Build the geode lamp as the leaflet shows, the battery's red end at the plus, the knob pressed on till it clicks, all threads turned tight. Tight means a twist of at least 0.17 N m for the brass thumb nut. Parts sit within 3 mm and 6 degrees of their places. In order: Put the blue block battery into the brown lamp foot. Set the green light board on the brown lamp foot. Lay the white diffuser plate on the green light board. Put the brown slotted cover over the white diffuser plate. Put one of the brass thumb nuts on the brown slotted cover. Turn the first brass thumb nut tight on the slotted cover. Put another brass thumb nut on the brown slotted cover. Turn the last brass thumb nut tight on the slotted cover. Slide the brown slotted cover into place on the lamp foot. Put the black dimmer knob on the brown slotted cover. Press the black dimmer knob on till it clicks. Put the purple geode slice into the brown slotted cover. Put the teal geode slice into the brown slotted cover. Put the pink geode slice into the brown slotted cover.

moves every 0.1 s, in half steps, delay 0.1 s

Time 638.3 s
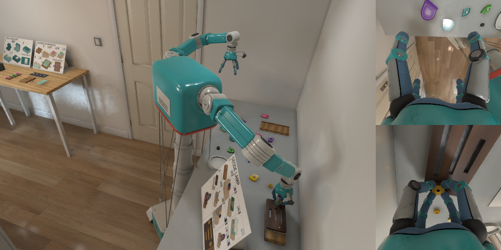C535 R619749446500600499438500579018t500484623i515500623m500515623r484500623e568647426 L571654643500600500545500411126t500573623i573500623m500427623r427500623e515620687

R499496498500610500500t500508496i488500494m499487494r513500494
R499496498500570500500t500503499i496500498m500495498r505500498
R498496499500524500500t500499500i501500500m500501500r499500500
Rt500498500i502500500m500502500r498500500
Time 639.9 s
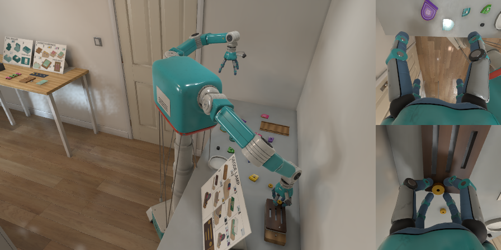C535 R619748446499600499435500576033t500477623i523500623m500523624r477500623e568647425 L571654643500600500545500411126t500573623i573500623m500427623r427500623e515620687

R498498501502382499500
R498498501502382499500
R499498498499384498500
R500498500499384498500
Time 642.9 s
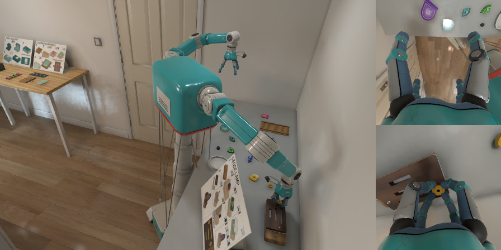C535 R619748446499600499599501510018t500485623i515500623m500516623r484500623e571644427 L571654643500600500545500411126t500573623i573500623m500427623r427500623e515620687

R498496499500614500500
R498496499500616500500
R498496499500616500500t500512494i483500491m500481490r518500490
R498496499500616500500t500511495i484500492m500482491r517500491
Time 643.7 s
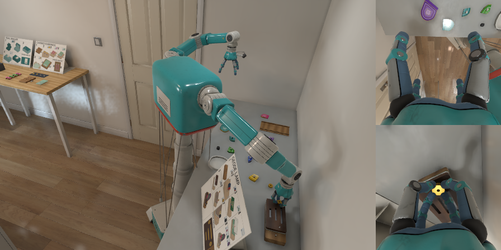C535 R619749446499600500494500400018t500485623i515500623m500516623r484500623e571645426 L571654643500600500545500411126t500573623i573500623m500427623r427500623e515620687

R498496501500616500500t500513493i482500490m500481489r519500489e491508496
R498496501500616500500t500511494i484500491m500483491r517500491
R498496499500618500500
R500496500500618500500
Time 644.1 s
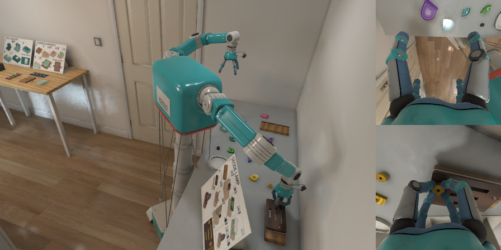C535 R619749446500600500419500441018t500484623i515500622m500516623r484500623e569646426 L571654643500600500545500411126t500573623i573500623m500427623r427500623e515620687

R500496500499616502500
R500496500501616502500
R500496500500618500500
R498496501500616500500
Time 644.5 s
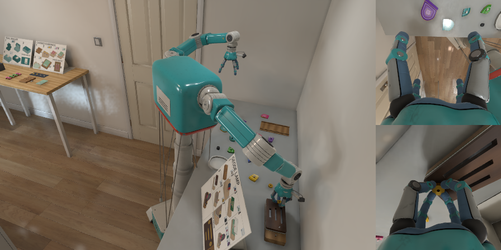C535 R619749446499600500403499525018t500485622i515500622m500516623r484500623e569647426 L571654643500600500545500411126t500573623i573500623m500427623r427500623e515620687

R498496501500616500500
R500496500500616500500
R500494500500618500500
R500494500500610500500t500509496i488500494m500487494r513500493
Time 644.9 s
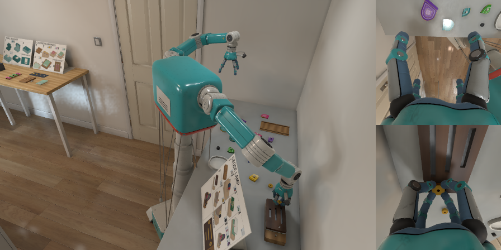C535 R619749446500600500457500590018t500484622i516500623m500516623r484500623e568648425 L571654643500600500545500411126t500573623i573500623m500427623r427500623e515620687

R500496500500568500500t500503499i496500498m500495498r505500498
Rt500499500i501500500m500501500r499500500
R498496499500504500500t500498500i502500500m500502500r498500500
Rt500497500i503500500m500503500r497500500
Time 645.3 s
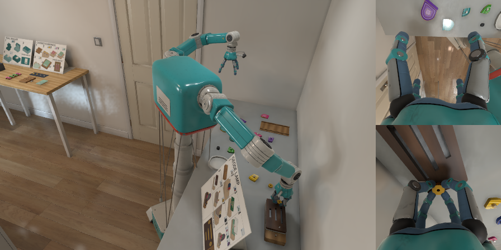C535 R619749446500600500497500600021t500483623i517500623m500517623r483500623e567648425 L570654643500600500545500411126t500573623i573500623m500427623r427500623e515620687

Rt500496500i504500500m500504500r496500500
Rt500496500i504500500m500505500r495500500
Rt500497500
Rt500498500i502500500
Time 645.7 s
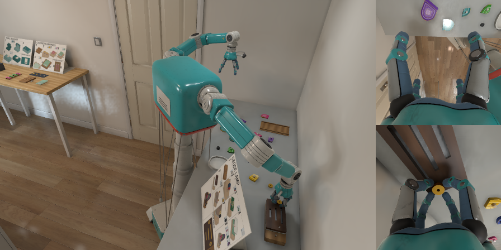C535 R619748446500600500497500600030t500479623i521500623m500522623r478500623e567648425 L570654643500600500545500411126t500573623i573500623m500427623r427500623e515620687

R500498500
R500498500500492500500i501500500
R498498501500454500500
R498496501500414500500
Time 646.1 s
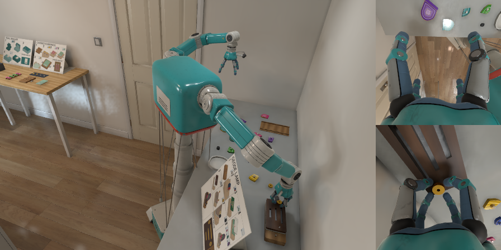C535 R619749446500600500490500600033t500477623i523500623m500523623r477500623e567648425 L571654643500600500545500411126t500573623i573500623m500427623r427500623e515620687

R500496500500394500500
R499498498500392500500
R499498498500390500500
R500498500499390498500
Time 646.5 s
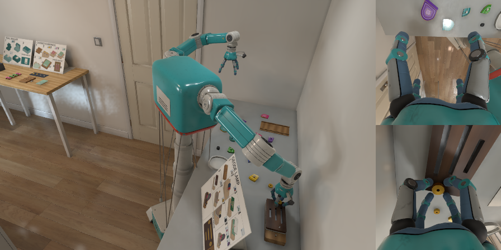C535 R619748446499600499423500564033t500477623i523500623m500523623r477500623e568647426 L571654643500600500545500411126t500573623i573500623m500427623r427500623e515620687

R498498501499392498500
R498498501500392500500
R498498501500392500500
R498498499500390500500
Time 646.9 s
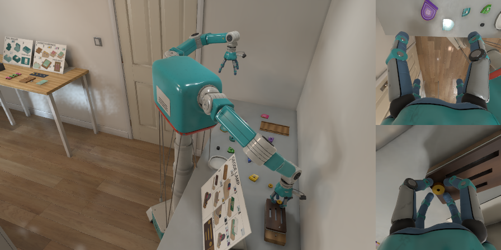C535 R619748446499600499401499487033t500477623i523500623m500523623r477500623e569646426 L570654643500600500545500411126t500573623i573500623m500427623r427500623e515620687

R499496498502390499500
R500496500502392499500
R498498501500392500500
R498498501499390498500
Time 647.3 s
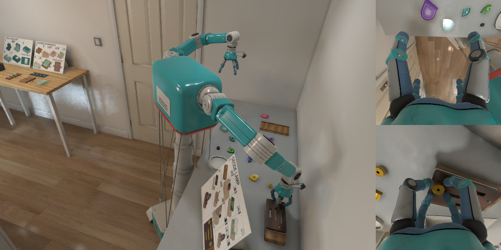C535 R619748446499600499442499418033t500477623i523500623m500523623r477500623e570645426 L570654643500600500545500411126t500573623i573500623m500427623r427500623e515620687

R499498498499390498500
R499498498500390500500
R498498501500392500500
R498498501500400500500t500504500i496500500m500495500r504500500
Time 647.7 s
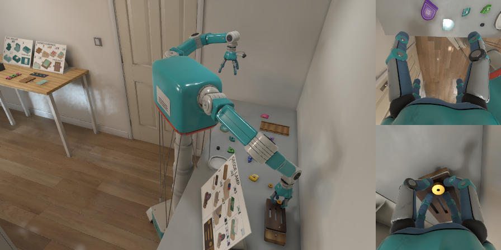C535 R619748446500600499521499402033t500477623i523500623m500523623r477500623e570645426 L570654643500600500545500411126t500573623i573500623m500427623r427500623e515620687

R500498500500436500500t500505500m500494500r505500500
Rt500505500i495500500m500494500r505500500
Rt500505500i495500500m500494500r506500500
Rt500505500i495500500m500494500r506500500
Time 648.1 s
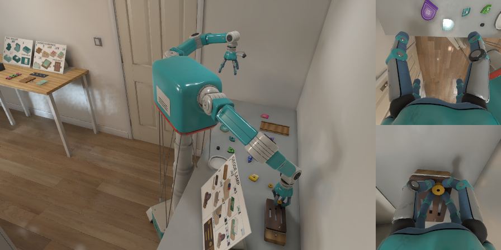C535 R619748446500600499556499417022t500482623i519500623m500518624r481500623e571644427 L571654643500600500545500411126t500573623i573500623m500427623r427500623e515620687

Rt500500499i495500500m500499499r503500500
Rt500504498i495500498m500492497r506500497
R498498499t500511494i486500492m500483491r516500491
Rt500517491i478500486m500475485r523500485
Rt500515492i480500488m500478487r521500488
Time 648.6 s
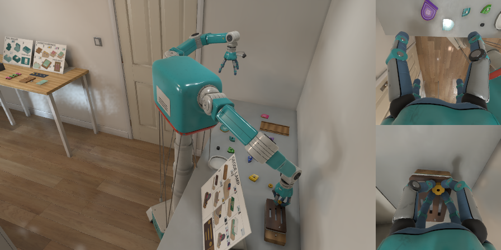C535 R619748446500600499556499417019t500484623i516500623m500516624r484500623e571644427 L571654643500600500545500411126t500573623i573500623m500427623r427500623e515620687

Rt500512494i484500491m500482490r517500491
hold
hold
R498498501500514500500r516500491
R498500501500534500500
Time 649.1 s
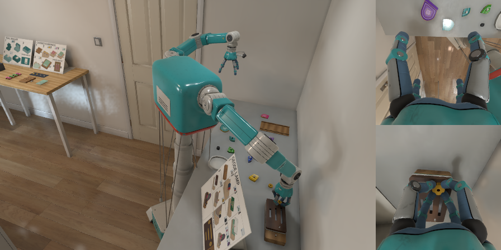C535 R619749446500600499556499417018t500484623i516500623m500516623r484500623e571644427 L571654643500600500545500411126t500573623i573500623m500427623r427500623e515620687

R498500501500560500500
R498500499500580500500
R498500499500590500500t500513494i482500490m500479489r519500490
R498498501501592502500t500515492i479500488m500477487r521500488
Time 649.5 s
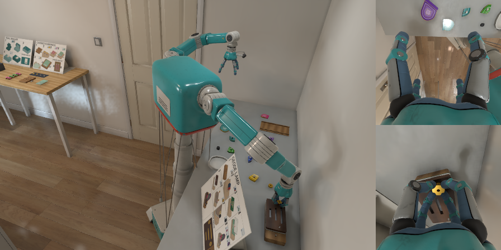C535 R619749446500600499518499402018t500484623i516500623m500516623r484500623e570645426 L570654643500600500545500411126t500573623i573500623m500427623r427500623e515620687

R498498501501592502500t500516491i477500486m500475485r523500486
R498500499500594500500t500514493i480500489m500478488r520500489
R498498499499592498500t500515491i478500487m500476485r522500487
R498498501500588500500t500516491i477500486r523500486
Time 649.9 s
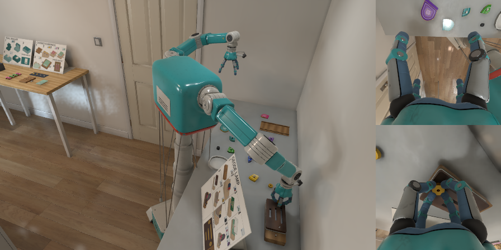C535 R619749446499600499450499413017t500484623i516500622m500515623r485500623e570645426 L571654643500600500545500411126t500573623i573500623m500427623r427500623e515620687

R500498500500576500500
R498498499500562500500
R498498499500554500500
R498498499500552500500
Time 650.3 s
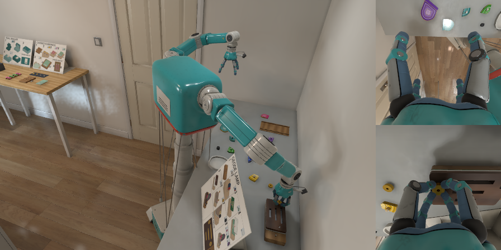C535 R619749446500600499411499454017t500484623i516500622m500515623r485500623e570646426 L570654643500600500545500411126t500573623i573500623m500427623r427500623e515620687

R498498499500552500500
R498498499500554500500
R498498499500554500500
R500498500500552500500
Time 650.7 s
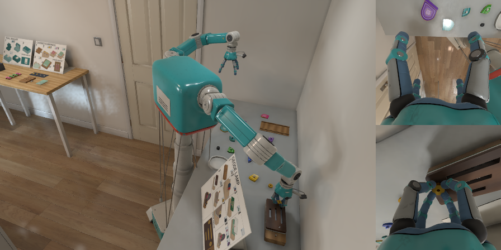C535 R619749446500600499400500492017t500484623i516500622m500515623r485500623e569646426 L571654643500600500545500411126t500573623i573500623m500427623r427500623e515620687

R500498500500552500500
R498498499500554500500
R498498499500554500500
R499498498500554500500e491510496
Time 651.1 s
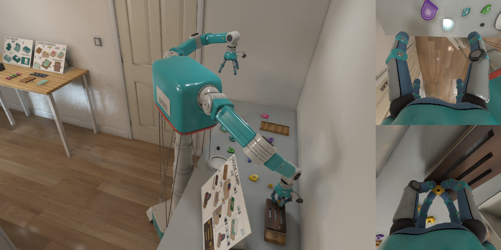C535 R619749446500600499405500532017t500484623i516500622m500515623r485500623e569646426 L570654643500600500545500411126t500573623i573500623m500427623r427500623e515620687

R498498499500552500500
R498498499500552500500
R499498498501554502500
R499498498501554502500
